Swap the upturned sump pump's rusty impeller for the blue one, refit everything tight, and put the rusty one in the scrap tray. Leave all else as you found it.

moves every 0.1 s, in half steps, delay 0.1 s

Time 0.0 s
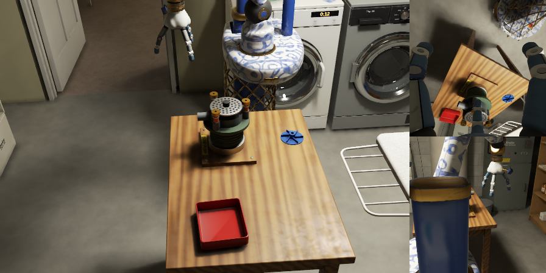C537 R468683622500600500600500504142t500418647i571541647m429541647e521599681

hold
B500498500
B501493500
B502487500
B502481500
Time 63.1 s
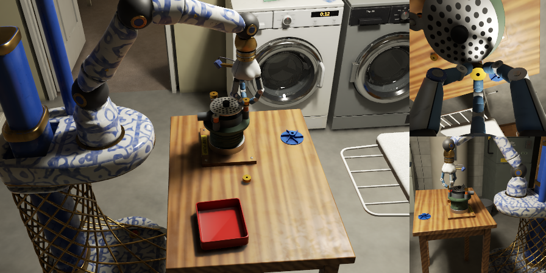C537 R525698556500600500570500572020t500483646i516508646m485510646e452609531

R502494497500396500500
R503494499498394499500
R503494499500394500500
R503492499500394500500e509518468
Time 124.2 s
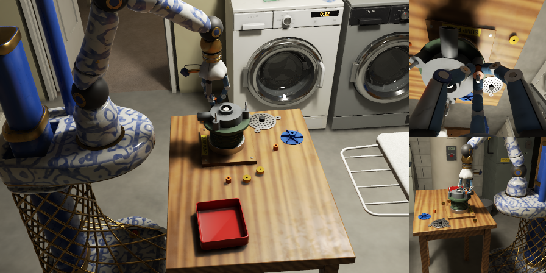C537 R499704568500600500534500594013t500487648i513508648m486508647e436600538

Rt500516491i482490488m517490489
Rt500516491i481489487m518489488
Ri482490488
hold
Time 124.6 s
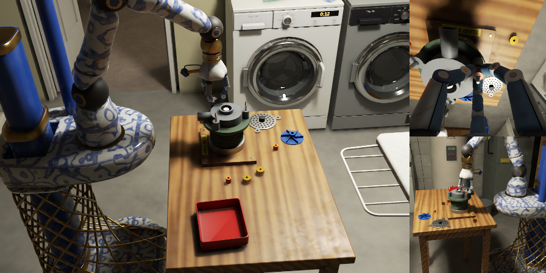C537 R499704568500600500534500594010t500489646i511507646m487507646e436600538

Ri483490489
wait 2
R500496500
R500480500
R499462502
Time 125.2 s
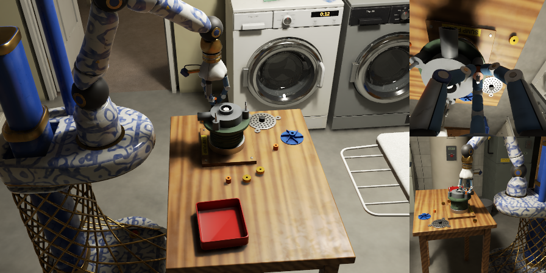C537 R499704568500600500534500594010t500489646i511507646m487507646e435600538

R489448510
R478450519500504500500
R463498536499516502500i485491491
R453552544499528502500
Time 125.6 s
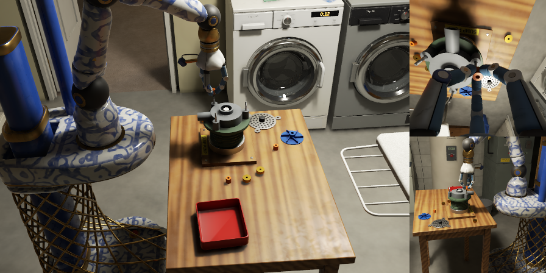C537 R497694570500600500535500594010t500489646i510506645m485506646e428597541

R454580542500534500500
R455588540501536498500m520491488
R459590538503538499500
R461592535502538501500
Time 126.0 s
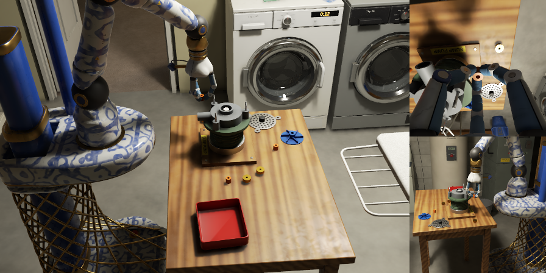C537 R487709580500600499556500583010t500489646i510506646m486506646e432598544

R467592529502536501500
R472592525501534498500e561530527
R481582519501524498500e557532529
R488568511502512501500e545530531
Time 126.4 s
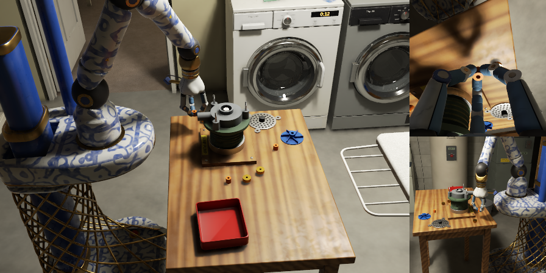C537 R480730587500600499577500564010t500489646i510506646m486507646e445604549

R495548504e532522525
R497530501e519514515
R498512499e508506505
R500504500e502502501
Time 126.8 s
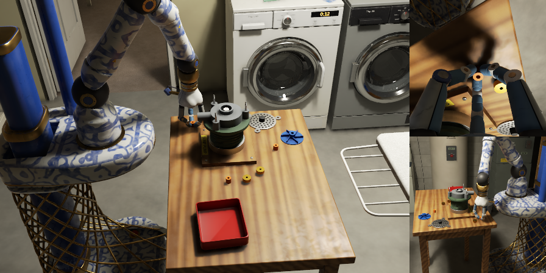C537 R478742588499600500580501560009t500489646i510506646m486507646e453609555

Re502502501
hold
Rt499511495i489494494m516493492
R500502500t500504498i496498498m506498497
R500500500t500499500i501500500m499500500
R500502500500500500500t500499500i501500500m499500500
Rt500498500i501501500m499501500
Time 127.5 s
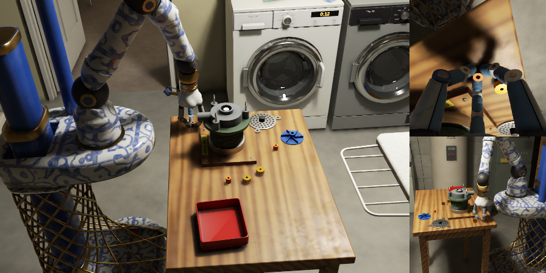C537 R478742588500600500580500560012t500488646i511507646m485507646e453609554

Rt500498500i502501500m499501500
Rt500492500i505503500m496503500
Rt500485500i511506500m489507500
R501496498t500477500i514508501m483511500
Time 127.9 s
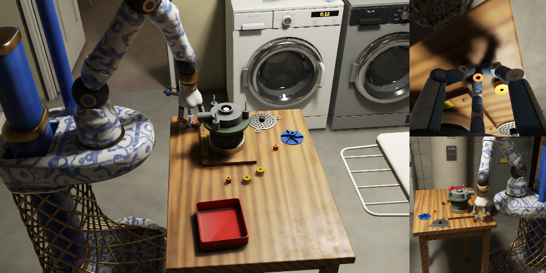C537 R478742588500600500580500560016t500485646i514508646m483508646e453609555

R501480498t500473499i516510501m477515499
R500460500500502500500t500484500i513508501m487509500
R501432498500504500500t500495500m496503500
R503410495500508500500t500502501m503498501
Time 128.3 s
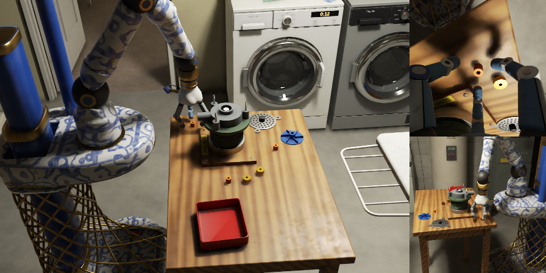C537 R478738588500600500580500559064t500458646i530517647m463522646e450607553

R506400490500516500500
R512398489500522500500t500502500
R519398481499526502500t500501500
R526400474499528502500
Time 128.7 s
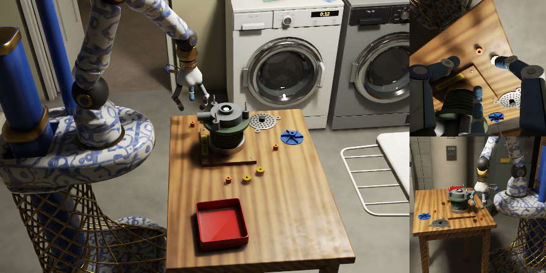C537 R480716587501600500587499550063t500460647i533520647m465520647e433598548

R536406466499528502500
R545414455500528500500
R555430443500528500500
R562446435499528502500
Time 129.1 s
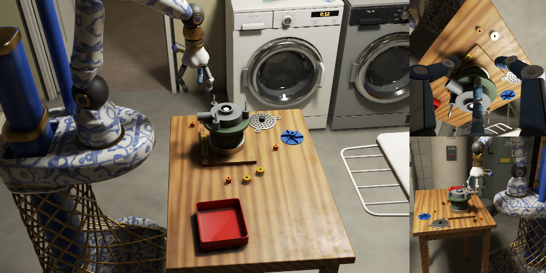C537 R487696579500600500595500531062t500460647i534520647m466520647e421595548

R571470429499526502500
R573494426498526499500
R562516435498520499500
R549530448498512499500
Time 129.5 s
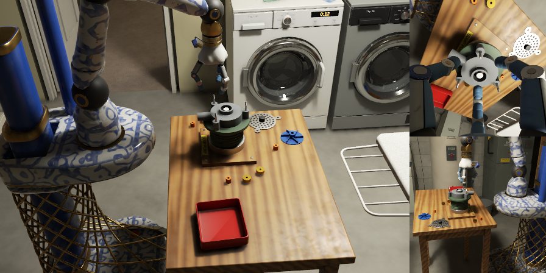C537 R502689564500600500599500511062t500460647i534520647m466520647e428597544

R532534468
R514530485499502497500
R505516496
R501504498
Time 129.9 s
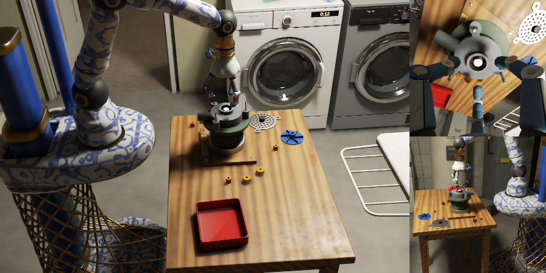C537 R509696556500600500600500505062t500460647i534520647m466520647e436600540

R500500500500500500500
hold
R500502500t500503500i497498500m503498500
R498512499t500505500i495497500m505497500e505502492
R498522499t500505500
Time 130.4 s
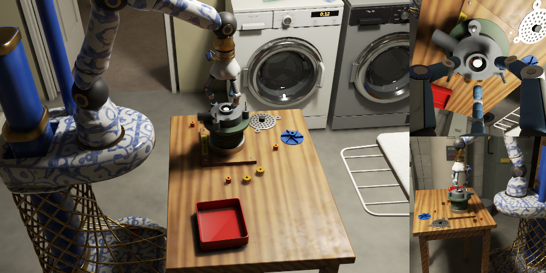C537 R509697556500600500600500505060t500462647i532519647m467519647e436600540

R500528500t500505500i495497500m505497500
R501530503t500505500i495497500m505497500
R500524500t500505500i495497500m505497500
R498516499t500505500i495497500m505497500
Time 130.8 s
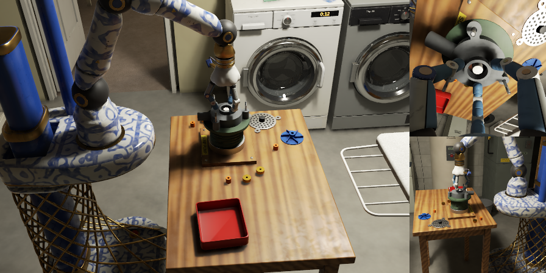C537 R509703556500600500600500505046t500468647i526515647m473516647e439601539

R498508499t500505500i498499500m501500500
Rt500501500i498499499m502499499
R500502500t500506498i490494496m511494496
Rt500512495i481489491m519488491
Rt500517493i476486488m524486488
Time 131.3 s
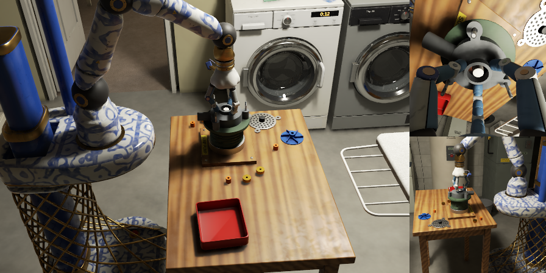C537 R509704556500600500600500505042t500471647i525515647m474515647e440601538

Ri477487489
Ri478488489m523487489
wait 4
R500496500
R500480500
R500458500
R500430500i478489489
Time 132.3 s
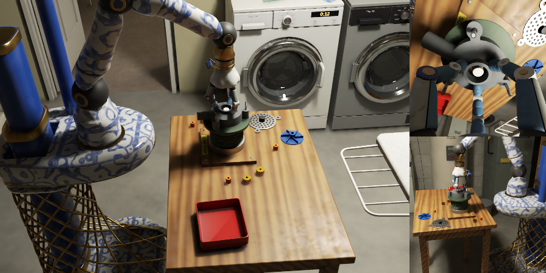C537 R509703556500600500600500505040t500472646i524513646m475514646e439601539

R498406499
R493392493500498500500
R482398479499490502500
R459438448499460502500
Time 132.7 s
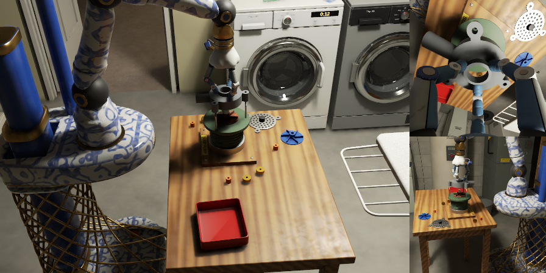C537 R509684555501600500600499506040t500472646i523514646m475514646e431598541

R440484419499426502500
R434518411499404502500
R438538415499394502500
R442554423499390502500
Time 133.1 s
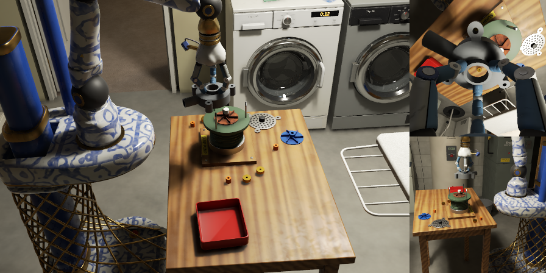C537 R497677540501600500585499552040t500472646i523514646m475514646e417594544

R445568430499392502500
R452582437497400501500
R459594445497416501500
R467606455497450501500
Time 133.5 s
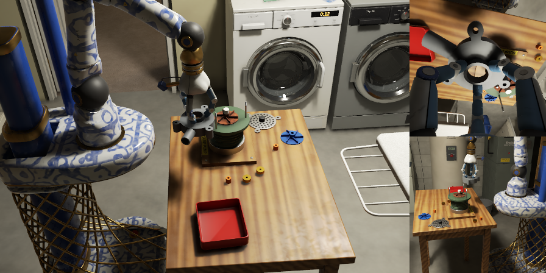C537 R485692525501600501522499598040t500472646i523514646m475514646e414594544

R475614465499480502500
R483614478
R490606486498500499500e560524439
R494588494e555526447
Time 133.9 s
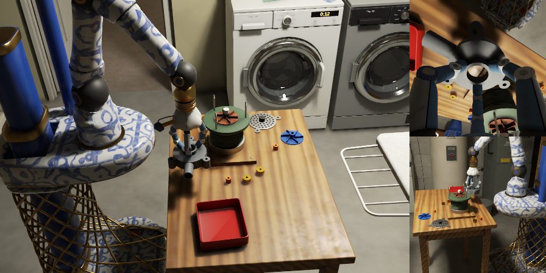C537 R479717517499600501498499600040t500472646i523514646m475514646e424596535

R497570498e550524463
R499548502e537518479
R501528503e524512489
R500512500e512506496
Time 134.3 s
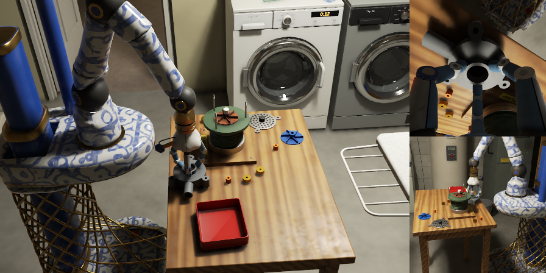C537 R478733516500600500498500600040t500472646i523514646m475514646e435602525

R500504500e503502499
Re502502501
hold
Rt500513495i484492493m518491493
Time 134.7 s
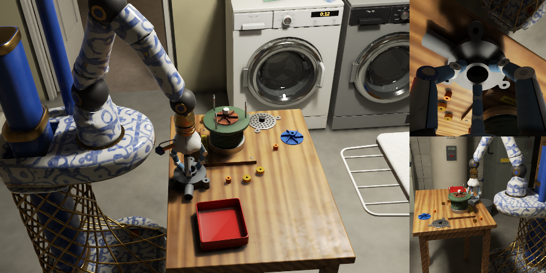C537 R478734516500600500498500600040t500472646i523514646m475514646e436602525

R500502500t500504498i494497498m506497498
R500500500t500499500i501500500m499500500
Rt500499500i501500500m499501500
Rt500498500i501501500m499501500
Rt500498500i502501500m499501500
Rt500494500i506503500m496503500
Rt500494500i508504500m494504500
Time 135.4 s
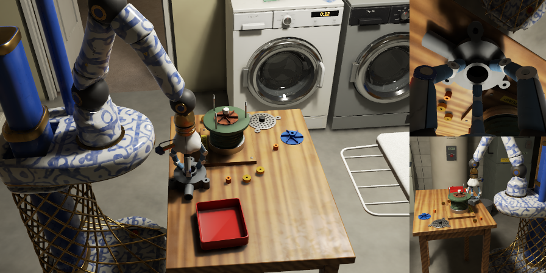C537 R478734516500600500498500600045t500469646i525515646m472515646e436602525

R500498500i509505500m493505500
R500484500
R500464500i502501500m499501500
R502436501i499499500m501499500
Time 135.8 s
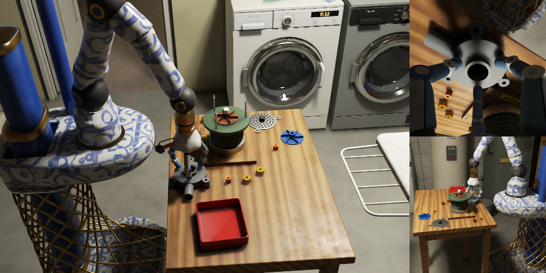C537 R478732516500600500499500600061t500463646i534520646m466520646e434602526

R506416506500502500500m502499500
R509408515502504501500
R517406525502504501500
R526410533500504500500
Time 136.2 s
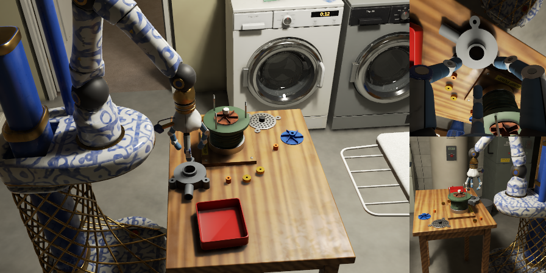C537 R480713519500600500501500600059t500463646i533519646m467519646e423596535

R533418545499504502500
R543428556501506503500
R550440563502506501500
R555456570503504499500
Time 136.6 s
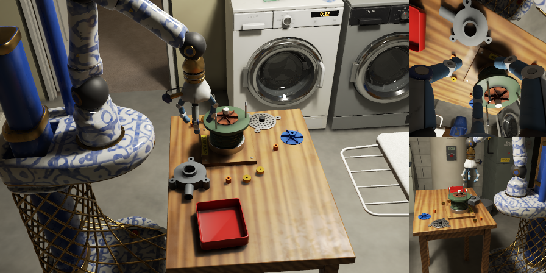C537 R488696529500600499504501600058t500463646i533519646m467519646e417594542

R558470577503504499500
R561484579500506500500
R560500578
R552516568503502499500
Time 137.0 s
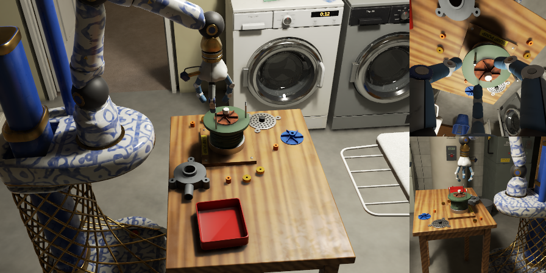C537 R501691546500600499508501600058t500463646i533519646m467519646e424596541

R541526552
R525528532501502498500
R513524517
R504514505
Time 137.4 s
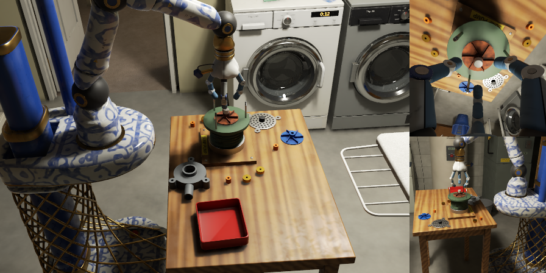C537 R509696556499600499509501600058t500463646i533519646m467519646e436600539

hold
hold
hold
R498512499t500502500i498499500m502499500
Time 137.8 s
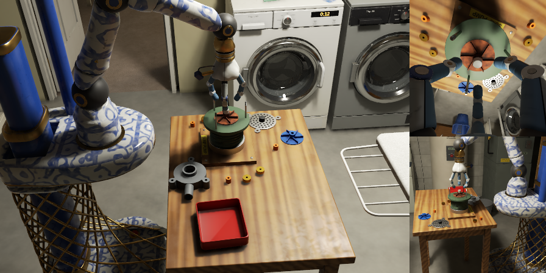C537 R509697556500600500509500600058t500463646i533519646m467519646e437600539

R498524499t500504500i496498500m504498500
R500530500
R500532500t500504500i497498500m504498500
R500526500t500504500i497498500m503498500
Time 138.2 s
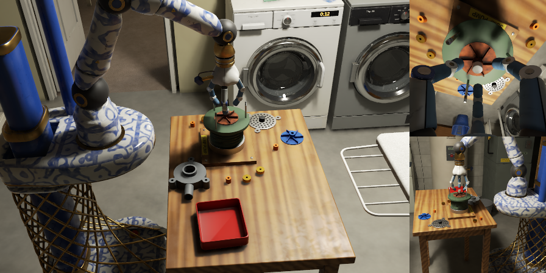C537 R509703556500600500509500600051t500467646i529517646m471517646e439601538

R500516500t500504500i497498500m503498500
Rt500504500i497498500m503498500
R500502500t500504500i497498500m503498500
Rt500504501i497498501m503498501
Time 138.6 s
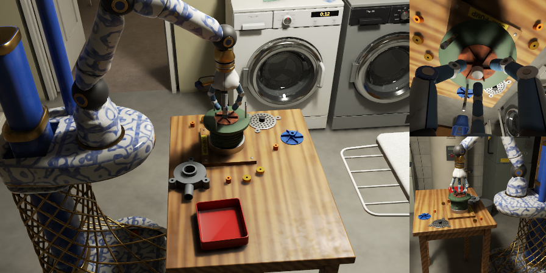C537 R509706556500600500509500600042t500472646i526515646m474515646e441602538

Rt500504501i497498501m503498501
Rt500504500i496498500m504498500
Rt500506500i495498500m505497500
Rt500506500i495498500m505497500
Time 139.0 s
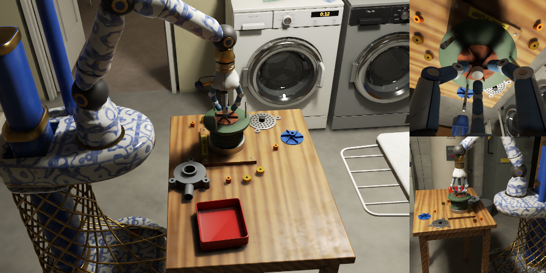C537 R509706556500600500509500600034t500477647i522513647m478513647e441602538

Rt500505500i496498500m505497500
Rt500506500i496497500m505497500
Rt500506500i496497500m505497500
Rt500506500i496497500m505497500
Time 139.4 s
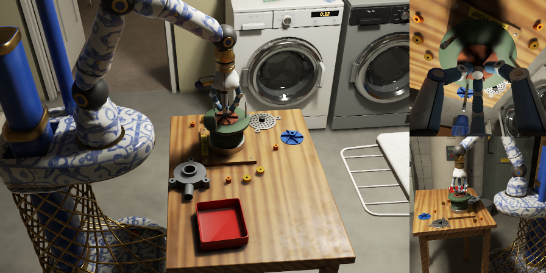C537 R509706556500600500509500600021t500484647i517510647m484510647e441602538

Rt500500499i495497500m505497500
Ri495497500m501499499
Ri495497500
Rt500509496i492496495m511494494
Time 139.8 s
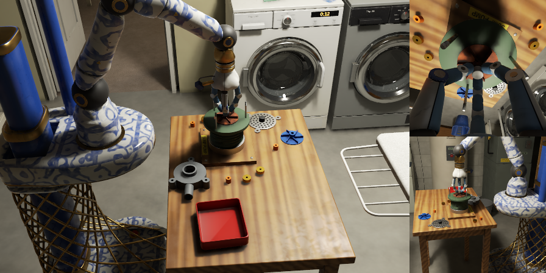C537 R509706556500600500509500600016t500484647i513507648m485508647e441602538

Rt500522489i478488484m526485483
Rt500528484i471484476m533482475
Rt500526485m531482476
R500496500t500524485
Rt500527483i469483474m534479472
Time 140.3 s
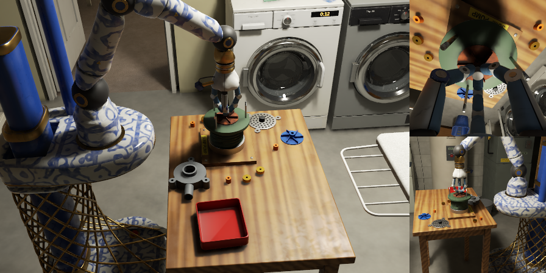C537 R509706556500600500510500600011t500487646i512506646m488508646e441602538

Rt500526483m533479472
Rt500524486i472485478m530481476
hold
Ri471486478
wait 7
R499474502t500520489i475489483m525483482
R499454502t500517491i479491487m521484486
